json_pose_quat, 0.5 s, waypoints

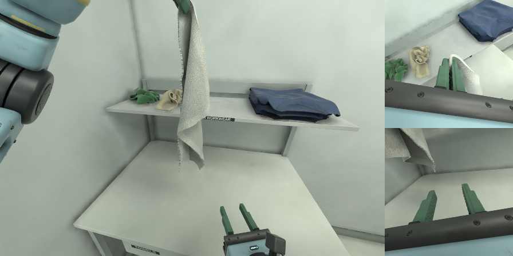R 421 -45 1048, 94 33 -8, 33 -94 2, 49. L 532 120 1555, 83 -26 -50, -49 -75 -43, 3. Base. Head 12 26. Camera 144 19 1441, 88 18 -43, 20 -98 0
{"right": {"position": [0.421, -0.045, 1.048], "rotation": [0.109, -0.723, -0.130, -0.669], "gripper": 0.049}, "left": {"position": [0.532, 0.120, 1.555], "rotation": [0.055, -0.792, 0.347, -0.499], "gripper": 0.003}, "base": [0.000, 0.000, 0.000], "head": [0.202, 0.450]}

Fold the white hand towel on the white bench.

{"right": {"gripper": 0.053}, "left": {"position": [0.544, 0.074, 1.555], "rotation": [0.075, -0.805, 0.312, -0.499], "gripper": 0.000}, "head": [0.203, 0.449]}
